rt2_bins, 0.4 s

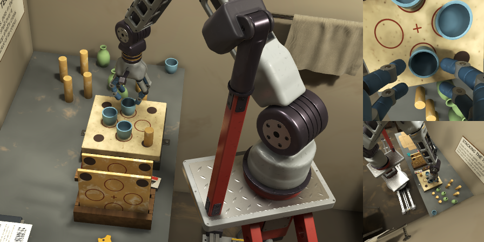R 694 277 895, 2 0 -100, 49 87 1, 44, tips 18 -30 147, 18 30 147, -18 30 147, -18 -30 147. Base. Camera -536 567 2054, 66 -26 -70, -27 -96 9

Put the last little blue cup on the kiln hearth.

0 177 85 125 121 117 138 151 128 126 128 128 131 128 128 131 128 128 125 128 128 128 128
